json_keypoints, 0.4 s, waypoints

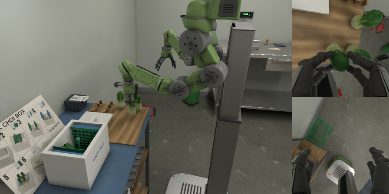R 361 -486 187, 10 -11 -99, -77 -64 -1, 126, tips 18 -74 147, 18 74 147, -18 74 147, -18 -74 147. L 443 48 140, 7 -38 -92, 12 -92 38, 27, tips 19 22 146, 18 -21 146, -18 -24 146, -18 22 146. Base. Camera -26 1199 759, 28 -86 -44, -95 -31 -1
{"right": {"points": [348.8, -473.4, 305.2, 417.5, -439.6, 187.4, 305.0, -532.8, 185.6], "thumb": [18.4, -73.8, 146.7], "index": [18.4, 73.7, 146.7], "middle": [-18.4, 73.7, 146.7], "ring": [-18.4, -73.7, 146.7]}, "left": {"points": [434.3, 93.0, 250.9, 445.7, 26.1, 149.2, 439.9, 69.2, 131.1], "thumb": [18.9, 21.6, 145.7], "index": [18.4, -21.5, 146.1], "middle": [-18.4, -23.6, 146.4], "ring": [-18.4, 22.0, 146.2]}, "base": [0.0, 0.0, 0.000]}

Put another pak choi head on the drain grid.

{"right": {"points": [348.5, -473.3, 305.2, 417.3, -439.5, 187.4, 304.8, -532.7, 185.6], "index": [18.4, 73.6, 146.7]}, "left": {"points": [468.7, 136.2, 315.0, 497.1, 81.0, 211.1, 493.3, 110.5, 199.3], "thumb": [18.8, 16.6, 144.1], "index": [18.4, -12.1, 143.4], "middle": [-18.4, -14.2, 143.9], "ring": [-18.4, 13.2, 143.7]}, "base": [0.2, 0.1, 0.000]}
